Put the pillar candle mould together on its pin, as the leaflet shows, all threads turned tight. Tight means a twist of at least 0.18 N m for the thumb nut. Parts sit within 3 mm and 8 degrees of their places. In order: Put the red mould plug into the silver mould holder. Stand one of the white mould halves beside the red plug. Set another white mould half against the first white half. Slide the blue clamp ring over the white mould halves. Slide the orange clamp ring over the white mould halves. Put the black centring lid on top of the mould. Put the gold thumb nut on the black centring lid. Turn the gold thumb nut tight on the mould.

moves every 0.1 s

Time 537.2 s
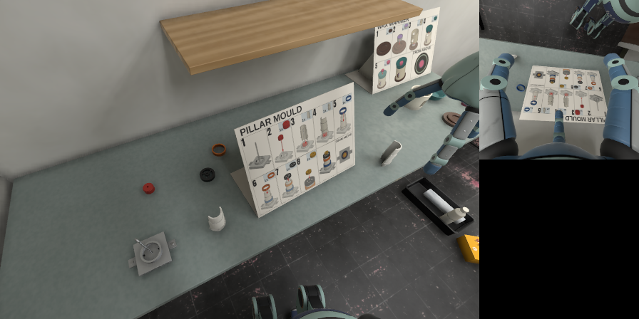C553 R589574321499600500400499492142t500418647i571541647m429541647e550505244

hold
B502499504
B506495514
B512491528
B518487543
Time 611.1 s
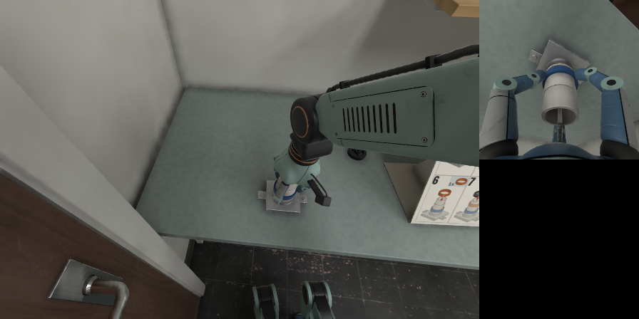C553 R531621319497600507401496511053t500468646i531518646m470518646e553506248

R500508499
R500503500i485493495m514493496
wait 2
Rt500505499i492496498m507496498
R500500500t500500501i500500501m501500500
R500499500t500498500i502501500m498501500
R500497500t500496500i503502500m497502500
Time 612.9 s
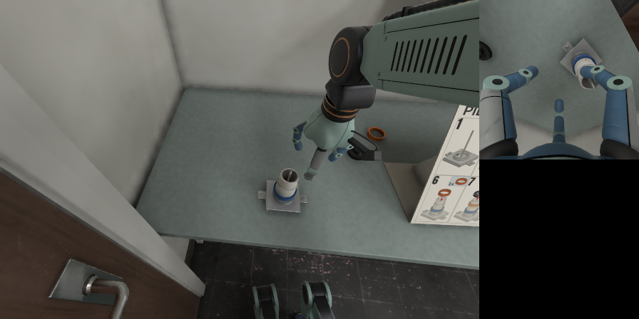C553 R546602329500600504401501485075t500455647i539523646m461523646e553505244

R548520539498483494500
R548520539498484494500
R548521539497484494500
R547521539497484494500
R548520540497484494500
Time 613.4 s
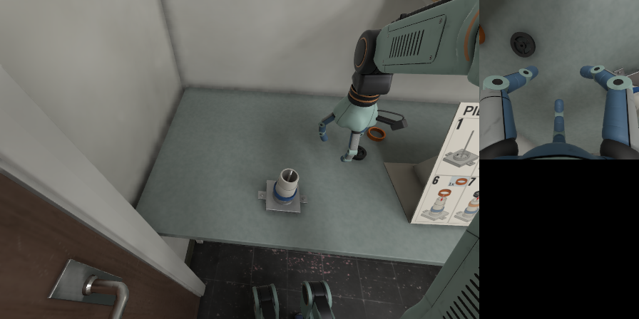C553 R572612349509600499411507456075t500454647i539523646m461523646e555513270

R547519539497485494500
R548520540497485494500
R548520540496485494500
R546518537496486494500
R546517534497486496500
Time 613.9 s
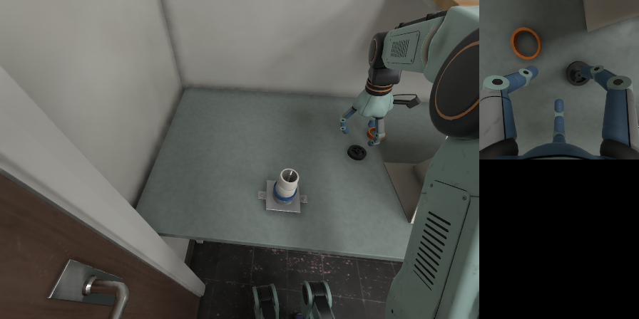C553 R597622370518598495427510433075t500454647i539523646m461523646e564528293

R546514526499488500500
R546511518501490505500
R539508513499491509500
R531506511497492510500
R519504507497495508500
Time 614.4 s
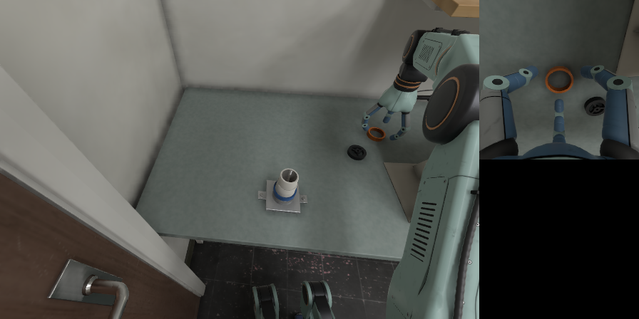C553 R617626379506600493439498421075t500454647i539523646m461523646e578545304

R508502502498498504500
R501500500499499502500
hold
hold
hold
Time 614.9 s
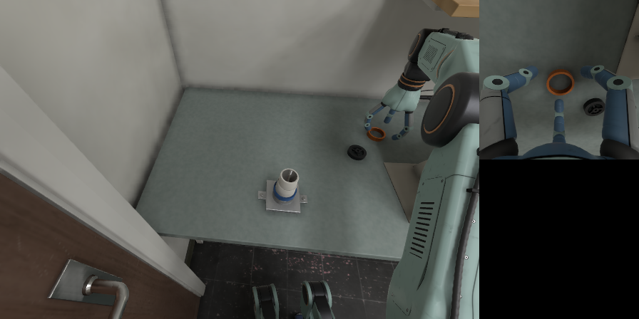C553 R618626379503600492440495420075t500454647i539523646m461523646e581549306

R495501499
R491503497
R492507497
R496510498
R499508500
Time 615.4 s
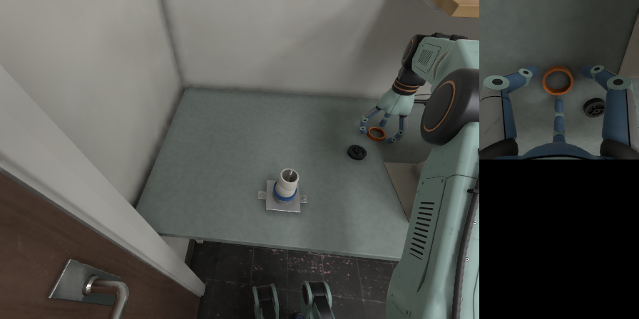C553 R615630378503600492440495420075t500454647i539523646m461523646e580547305

R499505500
hold
hold
hold
R501501500500500499500t500512500i490494500m510494500
hold
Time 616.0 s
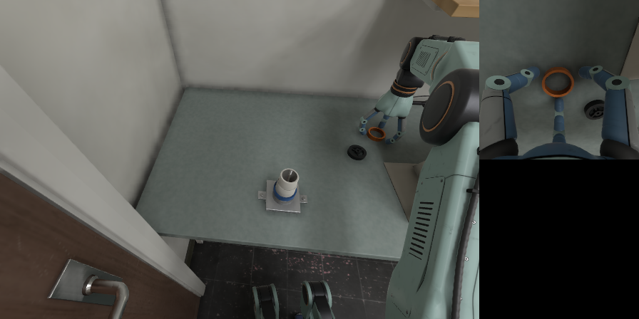C553 R615631378504600492440496420064t500460647i535521647m465520646e580547306

R500501500t500512500i490494500m510494500
Rt500501500i497498500m504498500
Rt500505499i495497499m505497499
R499499500t500508498i490494497m510494497
R494496498500500499500t500512496i487492495m513492495
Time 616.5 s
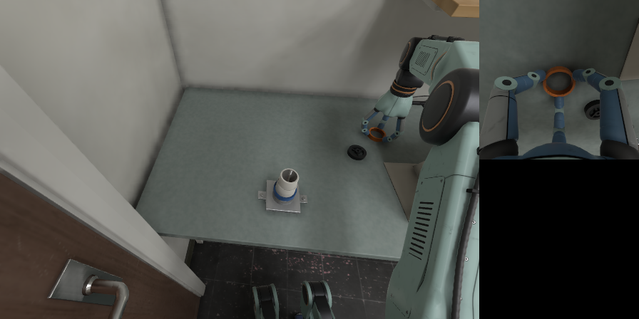C553 R615630378504600492440496420049t500468646i528516646m472517646e579547306

R487492494500499498500
R475489489499499497500t500510497i490494496
R465488485498499496500t500511497i490495497m513490496
R460487482498498496500
R459485479498499497500
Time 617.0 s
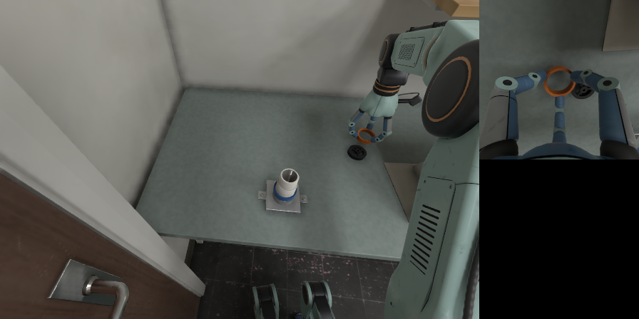C553 R599624370511599490442498418045t500469646i525514646m473517646e569535299

R458482475498499498500
R456480472
R455478470m512489495
R456477469500501502500
R456477468
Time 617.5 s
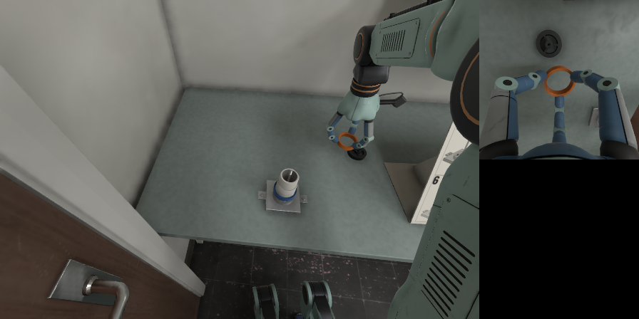C553 R575613354512599490442499419045t500469646i525515646m473517646e558520283

R457478467500501502500
R457478468500501503500
R457478468500501503500
R457478468500501503500
R456478467500501503500m512488495
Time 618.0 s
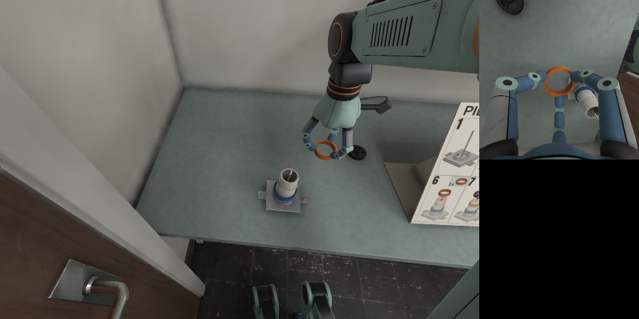C553 R552601336508599492441498419045t500469646i525515646m473516646e552510262

R456479466500501503500
R457481467500501503500
R461484470500500503500
R468489476500500503500
R478496484
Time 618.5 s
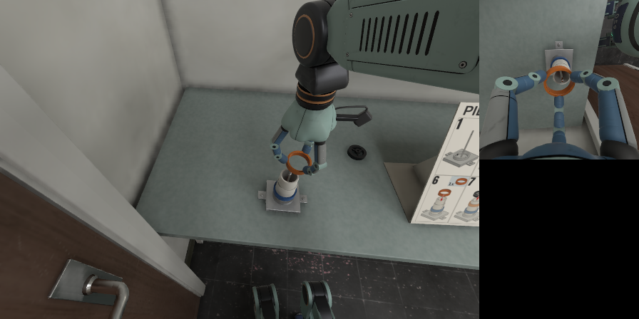C553 R532593320505600493441498420045t500469646i524515646m472516646e554506246

R488501492
R495502498
R498502500
Ri491496497m512488494
hold
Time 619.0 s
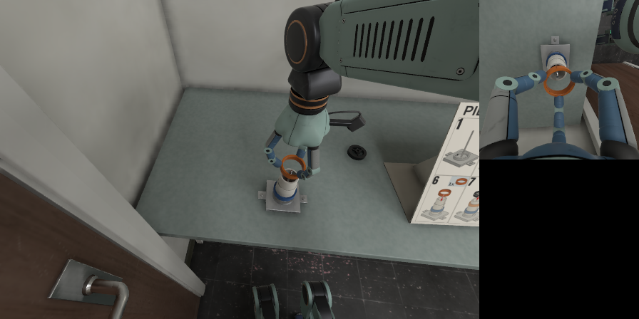C553 R530594319504600493440497420045t500469646i524515646m472516646e554505246

hold
R499508502496500498500
R498516503492500495500
R497521503492500494500i492495497m512489495
R498520502493500494500
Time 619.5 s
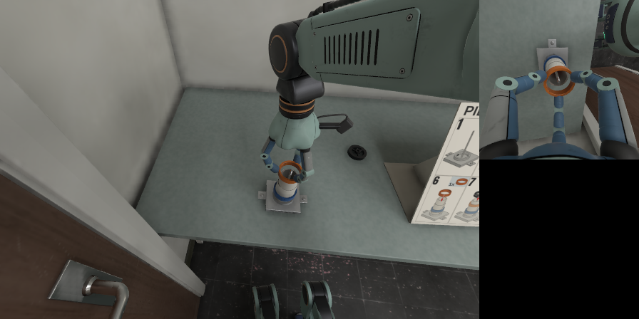C554 R529601319511598483440493420045t500469646i524515646m472515646e551507254

R500516500
R500512500
R500509499i493495497m513488494
R500507500
hold
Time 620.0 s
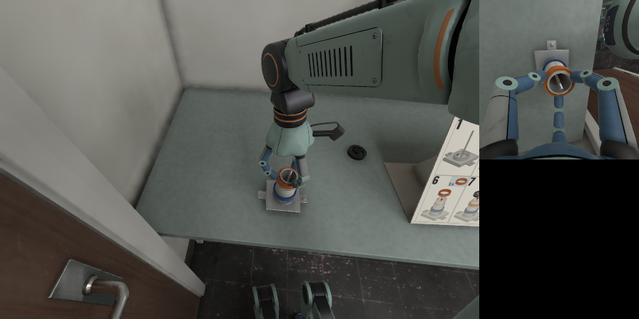C553 R529607320513597481440492420045t500469646i525514646m472515646e549509259

R500501500
hold
hold
Ri504502499
Ri503502499
Ri503502499m512490495
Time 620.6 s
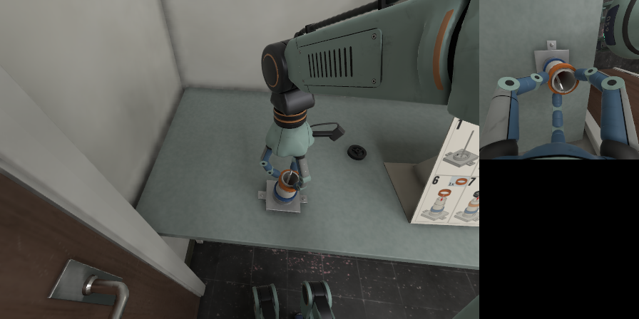C553 R529607320513597481440492420042t500474645i532519646m478508643e549509259

Ri503502499m508497498
Rt500504499i502502499m505502499
Ri502502499m504503500
hold
Ri498498500
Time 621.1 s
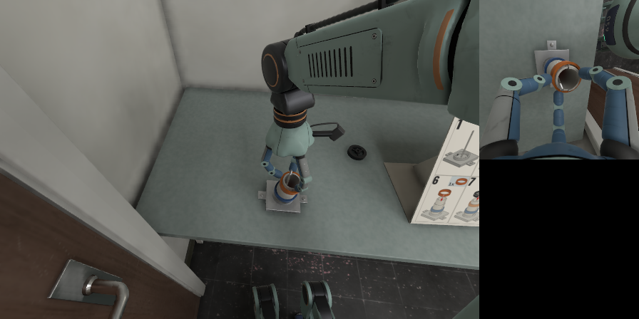C553 R529607320513597481440492420040t500479644i536522645m482509643e549509259

hold
hold
R500506500
R500512500
R500512500
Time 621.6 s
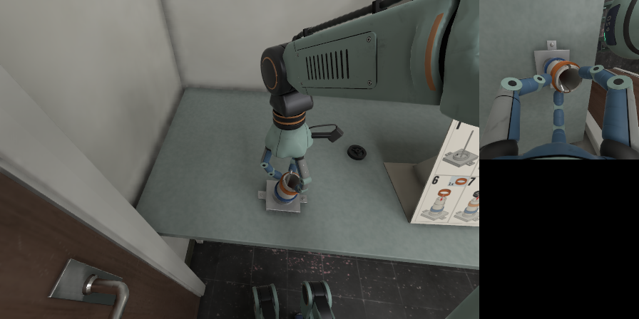C553 R529608320513597480440492420040t500479644i538521644m482509643e549509260

R500513500i498500501
hold
R501509499
hold
hold
